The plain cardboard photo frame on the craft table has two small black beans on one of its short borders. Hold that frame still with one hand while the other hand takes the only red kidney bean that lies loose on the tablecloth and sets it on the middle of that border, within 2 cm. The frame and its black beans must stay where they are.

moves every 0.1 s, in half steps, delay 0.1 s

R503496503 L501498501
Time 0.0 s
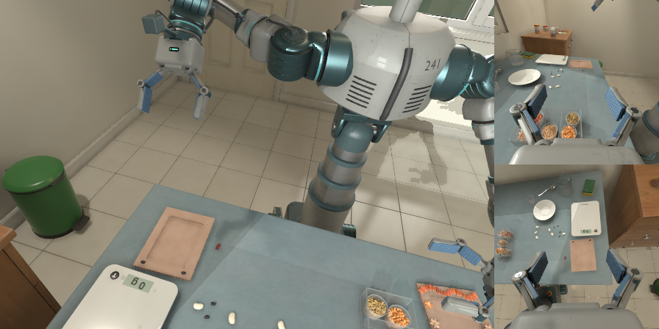C541 R466568364489573432404510526096e461539479 L585605315404512524524496597096e672625368

B498498501
B494492504
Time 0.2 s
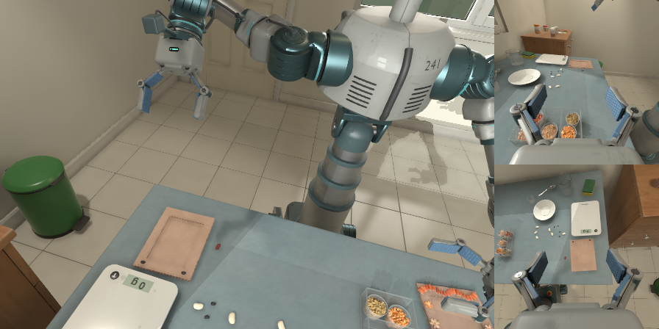C541 R466568364489573432404510526096e461539479 L585605315404512524524496597096e672625368

B488485508
L497494506 B483477512
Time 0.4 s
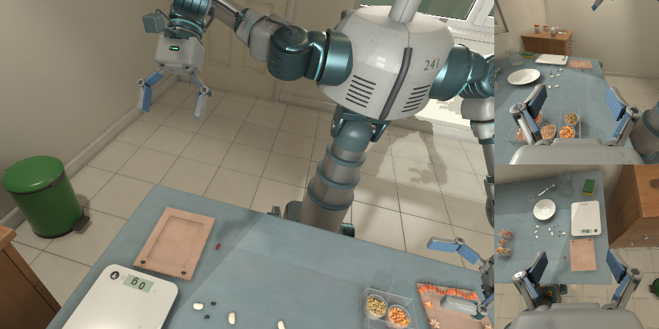C541 R465567365490573432404509525096e457539481 L585606317403512523522496597096e670625372

B477470516
B472463519
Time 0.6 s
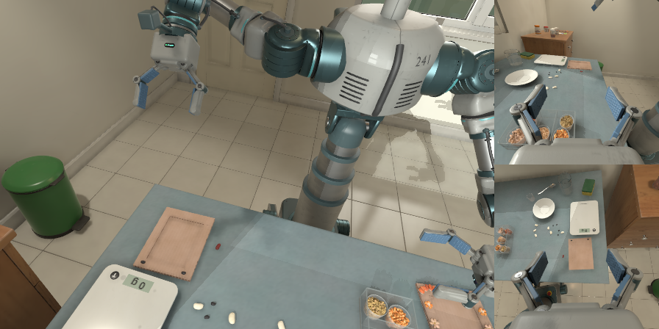C541 R461567368491573432403509522096e450539484 L582605323403512520520496598096e665625380

R490502504 B469459522
B465454524
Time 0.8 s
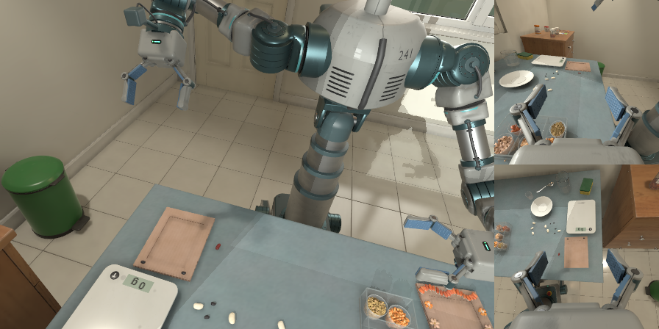C541 R456568371493573432402510520096e446539485 L578605329402512518518496598096e662625385

B462451526
B461448528
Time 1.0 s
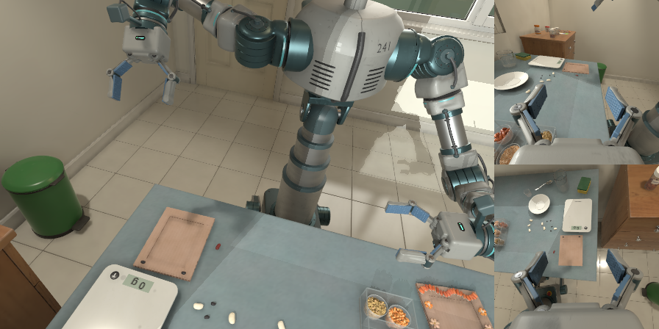C541 R448568375496573432402510516096e434539489 L572605338402512514514496599096e655625396

B460447528
B459446528
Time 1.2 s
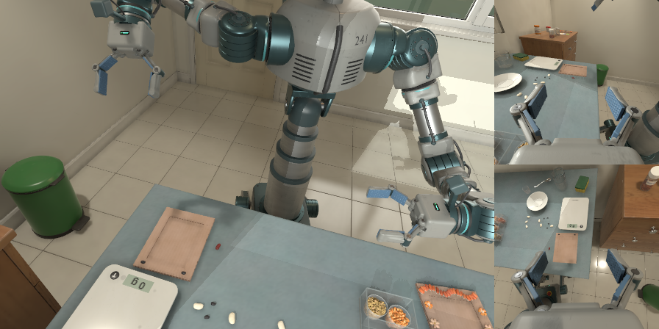C541 R441568379499573432401510512096e422539492 L566605347401512510509496599096e646625409

B460447528
B462449527
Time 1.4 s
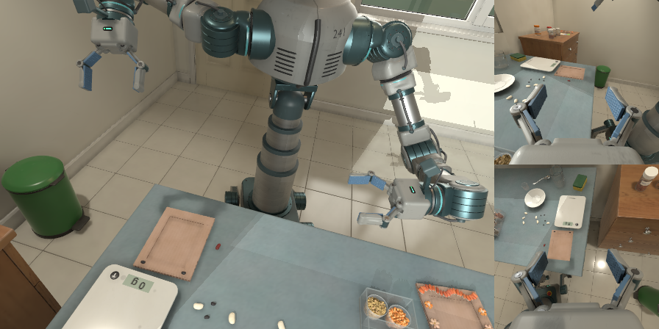C541 R430568384503573432401510507096e402539496 L556605359401512504504496600096e631625428

B464452525
B467456523
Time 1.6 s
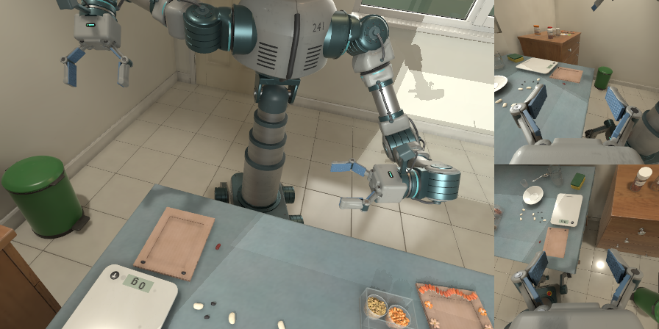C541 R422568387506573432401510503096e389539498 L549605367401513501500496600096e621625439

B471462521
B475468517
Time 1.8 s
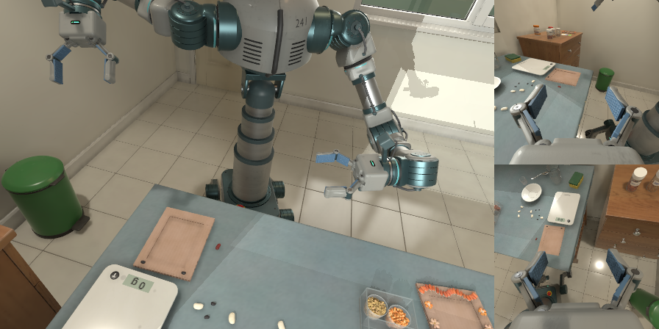C541 R415568389508573432401510499096e379538499 L543605374401513497497496600096e613625448

B480474513
B485481510
